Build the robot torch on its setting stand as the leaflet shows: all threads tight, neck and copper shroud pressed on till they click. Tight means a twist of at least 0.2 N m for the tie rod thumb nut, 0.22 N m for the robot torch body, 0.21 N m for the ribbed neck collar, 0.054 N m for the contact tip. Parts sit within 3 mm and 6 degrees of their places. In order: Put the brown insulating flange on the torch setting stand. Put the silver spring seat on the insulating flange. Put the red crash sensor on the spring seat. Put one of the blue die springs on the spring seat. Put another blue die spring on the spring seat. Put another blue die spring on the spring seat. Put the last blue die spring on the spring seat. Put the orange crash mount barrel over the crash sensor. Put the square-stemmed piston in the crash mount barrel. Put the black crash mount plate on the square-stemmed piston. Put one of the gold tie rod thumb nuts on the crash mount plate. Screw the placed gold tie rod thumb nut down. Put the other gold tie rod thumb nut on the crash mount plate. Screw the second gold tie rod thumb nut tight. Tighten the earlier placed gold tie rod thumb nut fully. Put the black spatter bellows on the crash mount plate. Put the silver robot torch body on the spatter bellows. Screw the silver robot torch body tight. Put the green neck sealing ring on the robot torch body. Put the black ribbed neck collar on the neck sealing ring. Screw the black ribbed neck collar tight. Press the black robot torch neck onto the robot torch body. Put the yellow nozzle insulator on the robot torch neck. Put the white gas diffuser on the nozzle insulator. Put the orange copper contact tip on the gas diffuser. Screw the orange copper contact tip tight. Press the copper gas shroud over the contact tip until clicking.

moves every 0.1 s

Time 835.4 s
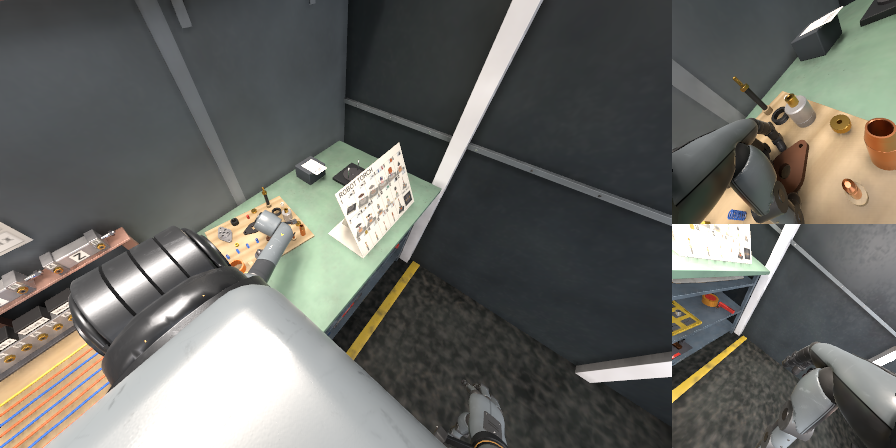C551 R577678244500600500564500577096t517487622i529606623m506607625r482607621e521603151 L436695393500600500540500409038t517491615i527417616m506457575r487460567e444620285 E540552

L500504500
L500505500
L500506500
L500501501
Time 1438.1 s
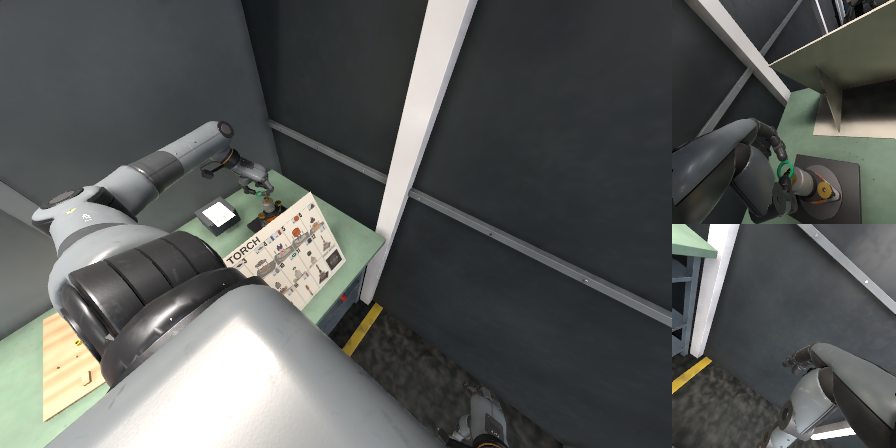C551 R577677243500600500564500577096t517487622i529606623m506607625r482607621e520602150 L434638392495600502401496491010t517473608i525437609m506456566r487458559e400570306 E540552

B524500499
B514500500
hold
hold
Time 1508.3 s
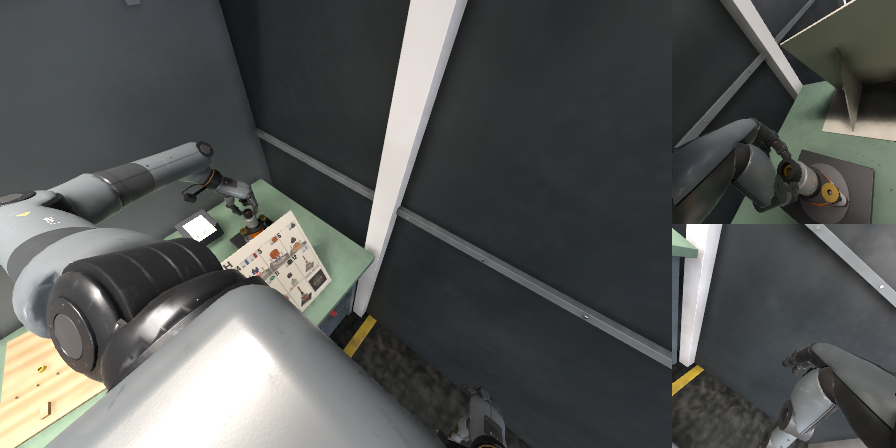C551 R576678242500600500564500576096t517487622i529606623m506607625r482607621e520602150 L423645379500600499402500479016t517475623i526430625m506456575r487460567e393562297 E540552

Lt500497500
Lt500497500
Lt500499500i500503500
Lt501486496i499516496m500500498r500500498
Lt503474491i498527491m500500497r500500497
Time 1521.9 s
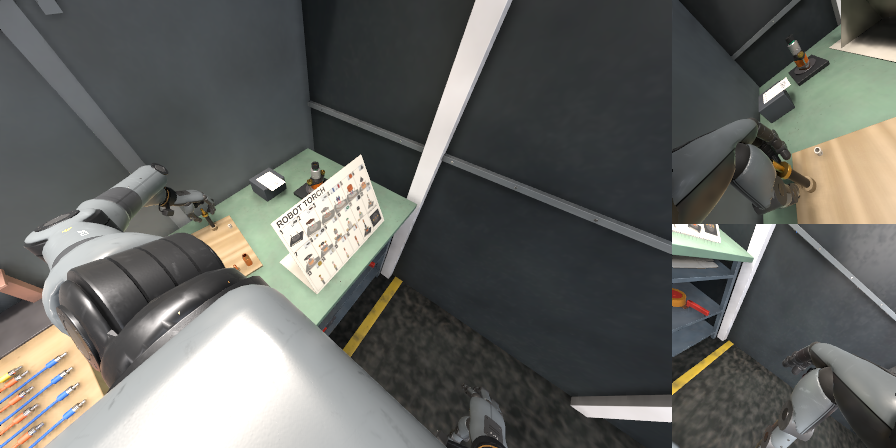C551 R576678242500600500564500576096t517487622i529606623m506607625r482607621e520602150 L376662388500600500447500415034t517478623i526428624m506428624r487460567e398575299 E540552

L499511500
L500507500
L501504500
hold
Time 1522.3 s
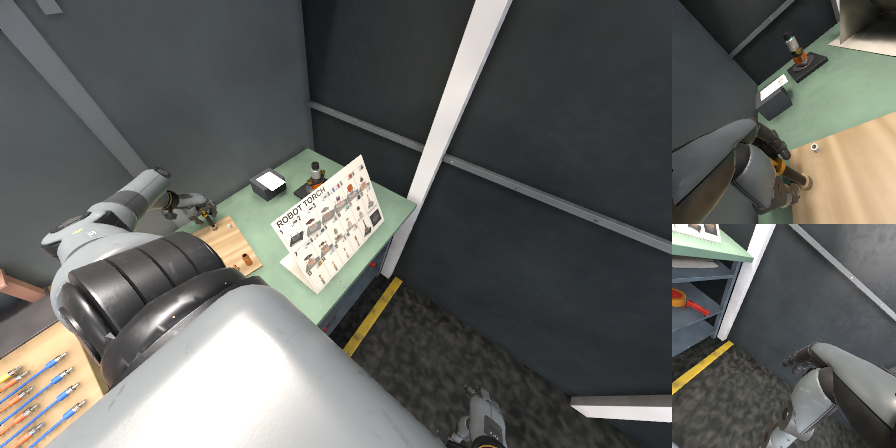C551 R576678242500600500564500576096t517487622i529606623m506607625r482607621e520602150 L376665388500600500447500415034t517478623i526428624m506428624r487460567e400578301 E540552

hold
Lt500498500i500502500m500502500
Lt500496500i500504500m500505500
Lt500496500
Lt500496500i500504500m500505500
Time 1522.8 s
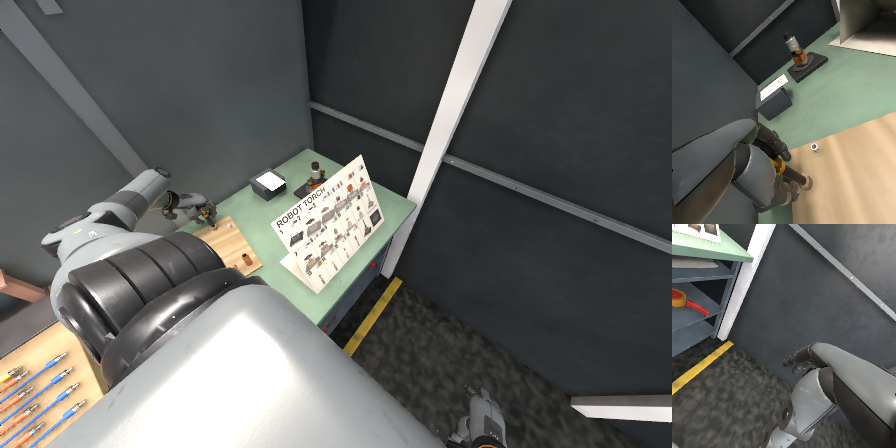C551 R576678242500600500564500576096t517487622i529606623m506607625r482607621e520602150 L376665388500600500447500415027t517475623i526431624m506432624r487460567e400578301 E540552

Lt500497500i500504500m500505500
Lt500497500i500504500m500505500
Lt500497500i500504500m500505500
Lt500497500i500504500m500505500
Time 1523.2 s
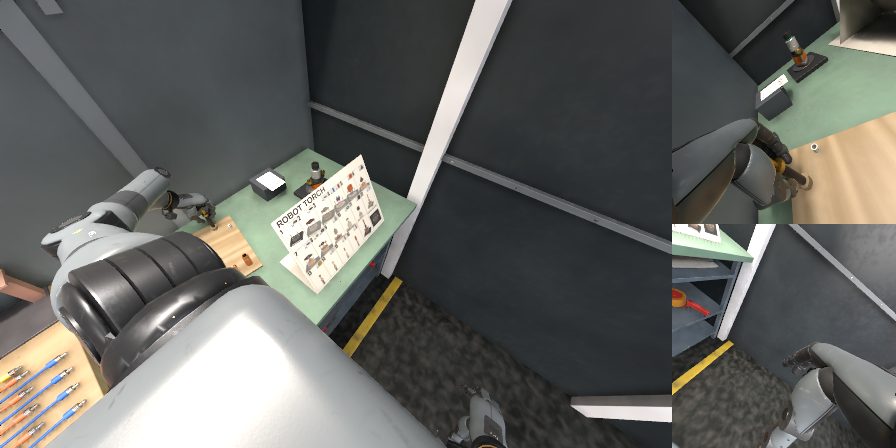C551 R576678242500600500564500576096t517487622i529606623m506607625r482607621e520602150 L376665388500600500447500415018t517472623i525436624m506438624r487460567e400578301 E540552

Lt500497500i500504500m500505500
Lt500497500i500504500m500505500
Lt500496500i500504500m500505500
Lt500496500i500504500m500505500
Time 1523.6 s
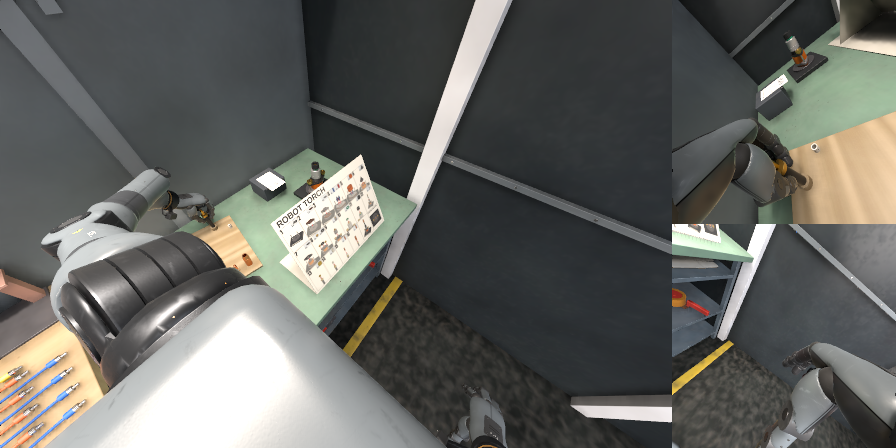C551 R576678242500600500564500576096t517487622i529606623m506607625r482607621e520602150 L376665388500600500447500415010t517468623i525440625m506444625r487460567e400578301 E540552

Lt500501500m500501500
Lt501491497i500504498m500504497r500500499
Lt502480493i499509496m500509495r500500497
Lt503472488i499512494m500512493
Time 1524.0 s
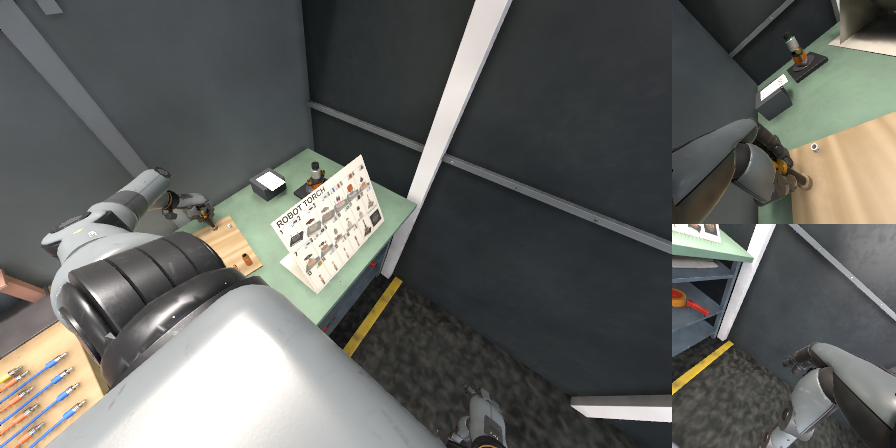C551 R576678242500600500564500576096t517487622i529606623m506607625r482607621e520602150 L376665388500600500447500415006t517466623i525442624m506446624r487460566e400578301 E540552

L500499500t503474490i499513495r500500497
Li499515494m500510495r500500497
Li499517494m500507497r500500497
Lt502478490i499518493m500506497r500500497
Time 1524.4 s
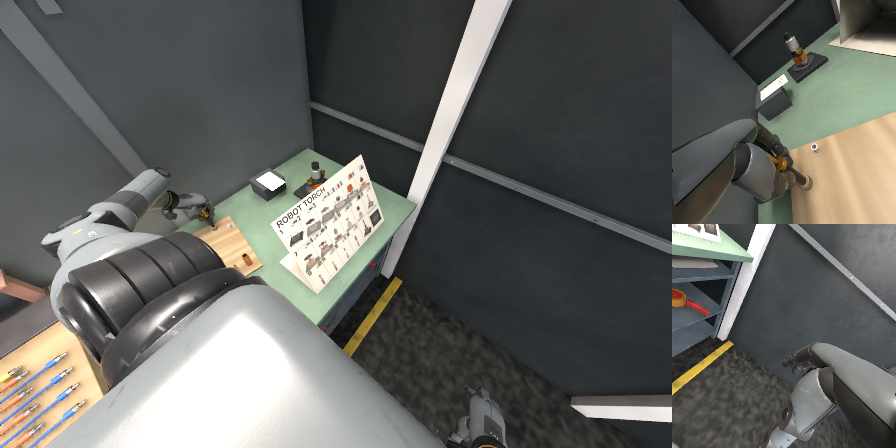C551 R576678242500600500564500576096t517487622i529606623m506607625r482607621e520602150 L376665388500600500447500415001t517463622i525439625m506450622r487460562e400578301 E540552

Lr500500497
hold
Li498520493m500504498r500499498
L499499500
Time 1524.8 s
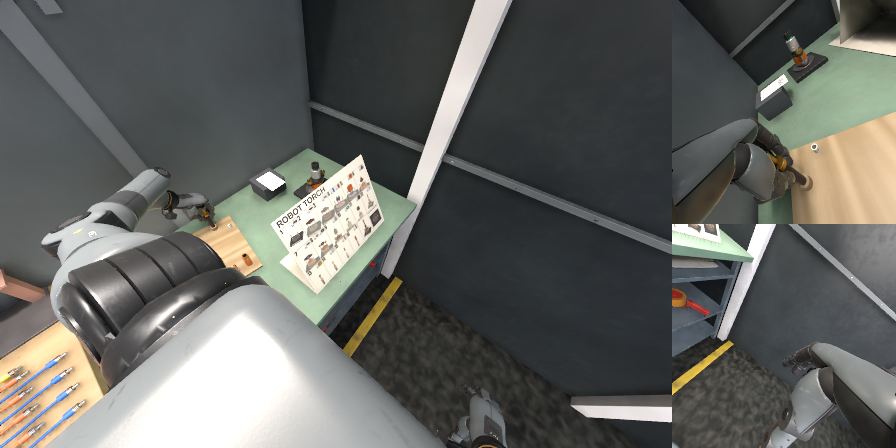C551 R576678242500600500564500576096t517487622i529606623m506607625r482607621e520602150 L376665388500600500447500415001t517462622i525439625m506451622r487459558e400578301 E540552

hold
Li498520492r500499499
hold
hold
L500497499
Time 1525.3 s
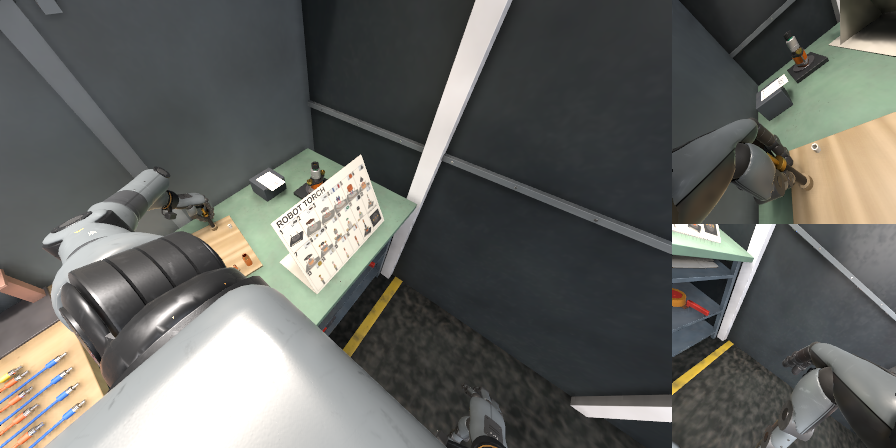C551 R576678242500600500564500576096t517487622i529606623m506607625r482607621e520602150 L376665388500600500447500415001t517462622i525439625m506451622r487458557e401578301 E540552

L500494499
L499492500
L500490500e495490498
L500488500
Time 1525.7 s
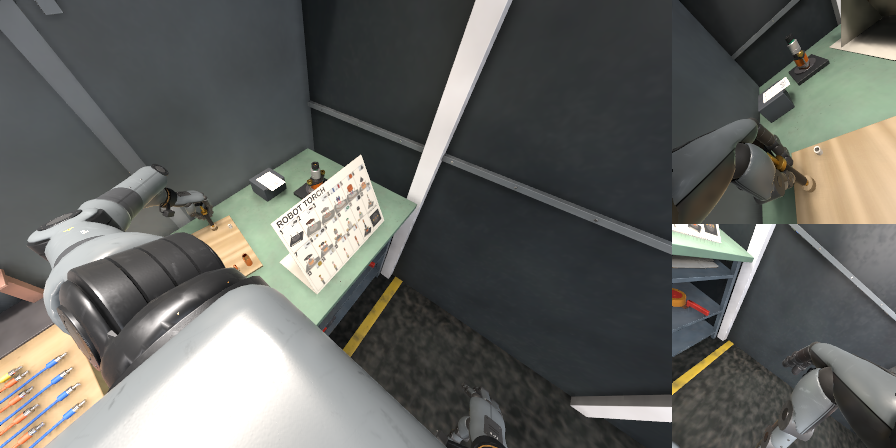C551 R576678242500600500564500576096t517487622i529606623m506607625r482607621e520602150 L376661388500600500447500415001t517462622i525439625m506451622r487458557e399576300 E540552

L499488499t502479491i498520491m500503499r500499499
L500493499
hold
L500499501
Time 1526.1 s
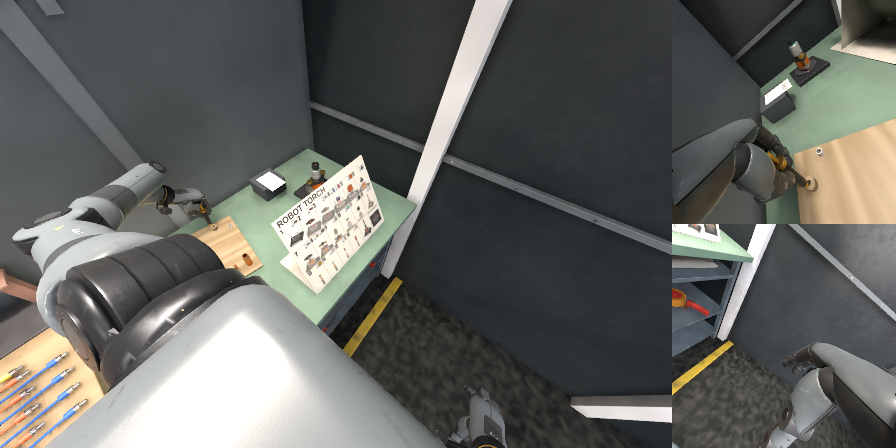C551 R576678242500600500564500576096t517487622i529606623m506607625r482607621e520602150 L376659388500600500447500415001t517462622i525440625m506451622r486457556e397573299 E540552

hold
hold
hold
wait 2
L501500499
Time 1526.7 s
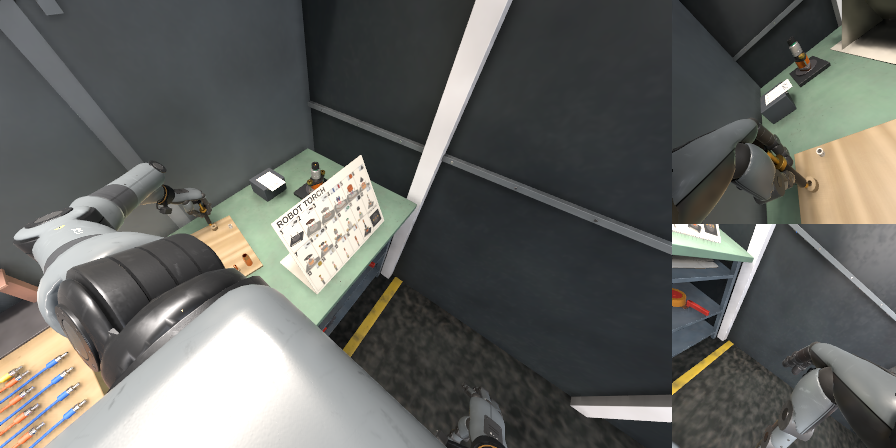C551 R576678242500600500564500576096t517487622i529606623m506607625r482607621e520602150 L376659388500600500447500415001t517462622i525440625m506451622r486457556e397573299 E540552

Li498521491m500502499
hold
hold
L513487499500510499500
L527474498500522499500
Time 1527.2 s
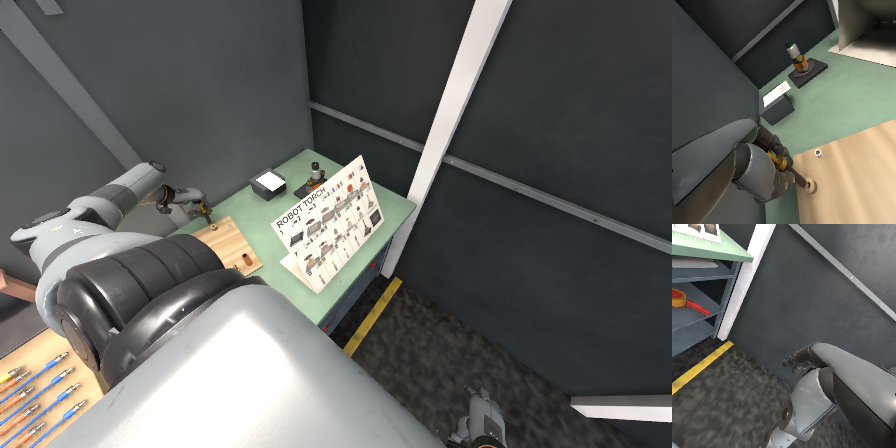C551 R576678242500600500564500576096t517487622i529606623m506607625r482607621e521602150 L378657388500600500442500419001t517462622i525440625m506451622r486457556e397572298 E540552

L537466497500531498500m500501500
L543465496499536497500
L546464496499539497500e504486515
L547465496498539497500e506486519
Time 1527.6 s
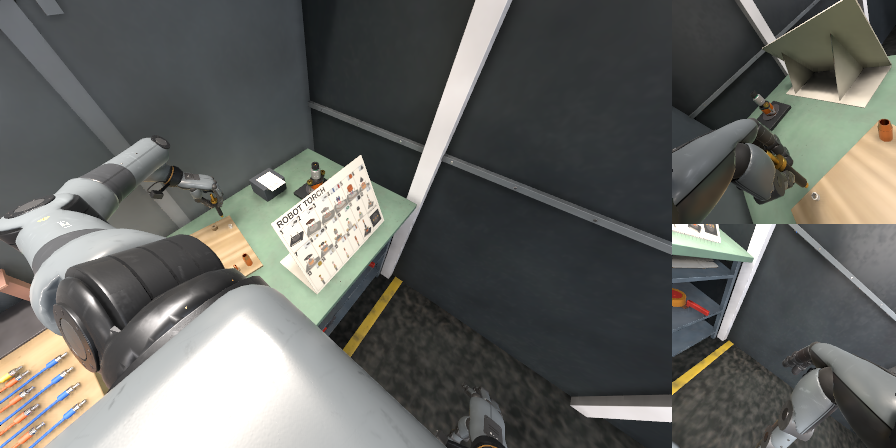C551 R576678242500600500564500576096t517487622i529606623m506607625r482607621e520602150 L395642386503600499409502458001t517462622i525440625m506450623r486457556e396566301 E540552

L548466496497539498500e509489522
L547467496498539498500e512491523
L544468496498537498500e514493525
L540471496497533498500e515495524
